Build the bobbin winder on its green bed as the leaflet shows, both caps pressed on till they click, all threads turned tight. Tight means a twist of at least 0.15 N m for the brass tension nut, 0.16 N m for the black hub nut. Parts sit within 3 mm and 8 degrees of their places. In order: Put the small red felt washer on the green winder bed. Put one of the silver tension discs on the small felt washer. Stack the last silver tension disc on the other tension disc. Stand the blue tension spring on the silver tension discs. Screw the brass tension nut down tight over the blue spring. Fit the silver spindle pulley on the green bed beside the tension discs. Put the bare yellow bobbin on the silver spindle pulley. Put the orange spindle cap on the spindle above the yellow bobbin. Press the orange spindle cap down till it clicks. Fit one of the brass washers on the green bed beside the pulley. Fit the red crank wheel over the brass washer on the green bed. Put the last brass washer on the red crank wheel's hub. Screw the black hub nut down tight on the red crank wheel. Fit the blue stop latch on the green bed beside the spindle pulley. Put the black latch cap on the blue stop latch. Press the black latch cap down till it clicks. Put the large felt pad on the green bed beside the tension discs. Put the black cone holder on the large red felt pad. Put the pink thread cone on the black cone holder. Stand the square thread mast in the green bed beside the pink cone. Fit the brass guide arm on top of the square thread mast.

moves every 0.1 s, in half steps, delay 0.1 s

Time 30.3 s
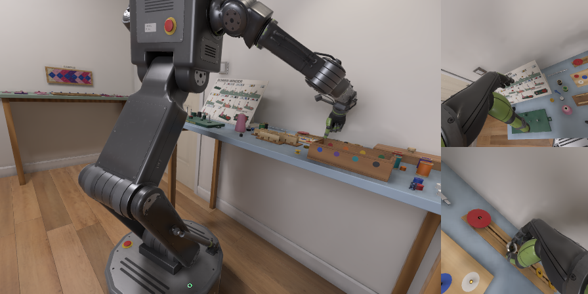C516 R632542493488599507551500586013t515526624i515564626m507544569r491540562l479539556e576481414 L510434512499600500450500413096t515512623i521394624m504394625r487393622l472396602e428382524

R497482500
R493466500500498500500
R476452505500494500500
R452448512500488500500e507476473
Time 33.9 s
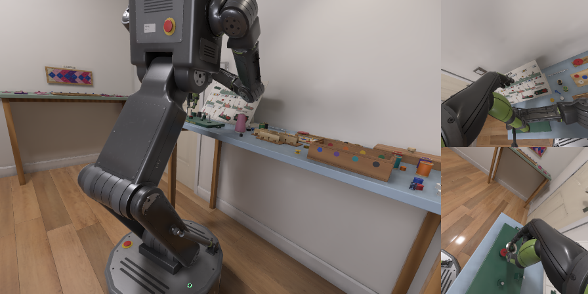C516 R458525541490599491429499570013t515526624i515564626m507544567r490541560l479540555e532496477 L510434512499600500450500413096t515512623i521394624m504394625r487393622l472396602e429382524

hold
hold
hold
R502500496
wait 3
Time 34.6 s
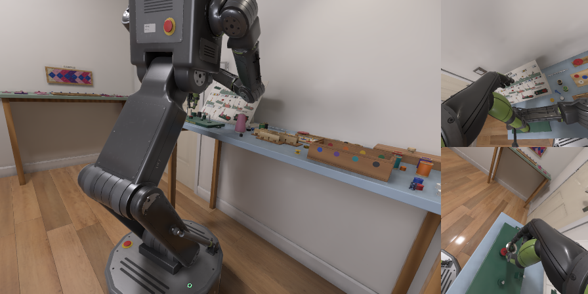C516 R459525541490599491429499570013t515526624i515564626m507544567r490541560l479540555e532497477 L510434512499600500450500413096t515512623i521394624m504394625r487393622l472396602e429382524

R499500498498500501500
R500504500497500502500
R502506499
R500506497
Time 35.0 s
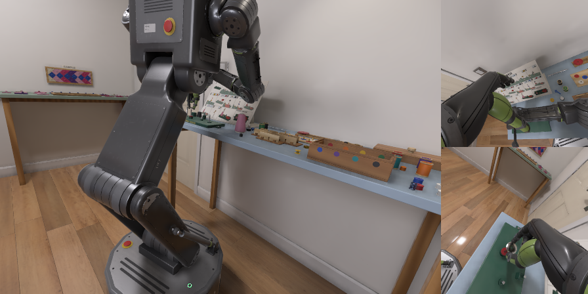C516 R459526541489599490429500570013t515526624i515564626m507544567r490541560l479540555e532497477 L510434512499600500450500413096t515512623i521394624m504394625r487393622l472396602e429382524

R500506497
R499504498
R499502498
R500502497
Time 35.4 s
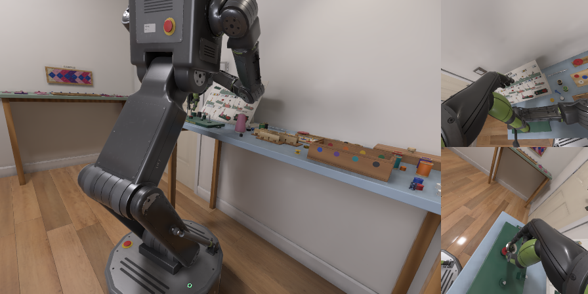C516 R459527541489599490429500570013t515526624i515564626m507544567r490541560l479540555e532497476 L510434512499600500450500413096t515512623i521394624m504394625r487393622l472396602e429382524

hold
R500500497
R500502500
R500506500
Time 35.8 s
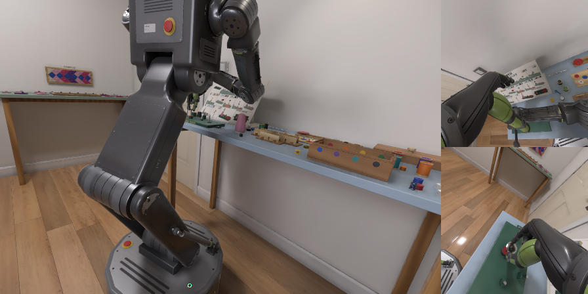C516 R459528541489599490429500570013t515526624i515564626m507544567r490541560l479540555e532497476 L510434512499600500450500413096t515512623i521394624m504394625r487393622l472396602e429382524

R500508497
R500508497
R499510498
R499510498
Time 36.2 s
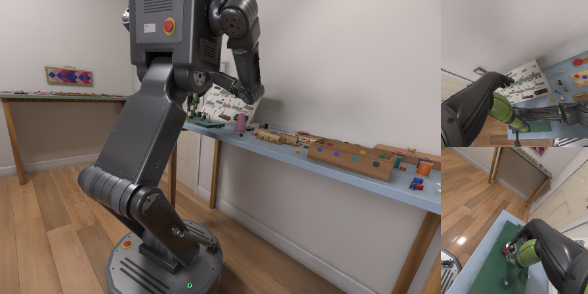C516 R459530541489599490429499570013t515526624i515564626m507544567r490541560l479540555e532498475 L510434512499600500450500413096t515512623i521394624m504394625r487393622l472396602e429382524

R500508497
R500508497
R502508499
R502508499
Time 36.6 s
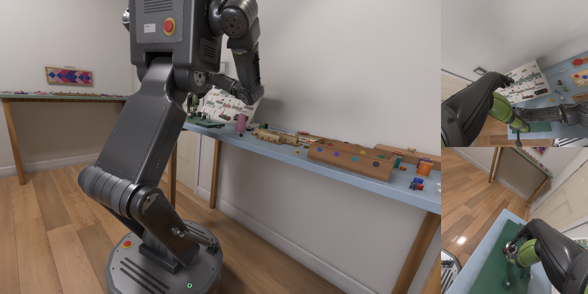C516 R459533541489599490429500570013t515526624i515564626m507544567r490541560l479540555e531499475 L510434512499600500450500413096t515512623i521394624m504394625r487393622l472396602e429382524

R500508497
R500510497
R502508499
R502508499
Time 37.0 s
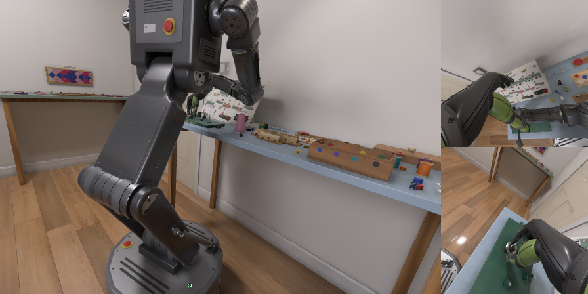C516 R459535541489599490429500570013t515526624i515564626m507544567r490541560l479540555e531500474 L510434512499600500450500413096t515512623i521394624m504394625r487393622l472396602e429382524

R500508497
R500510497
hold
R500498497
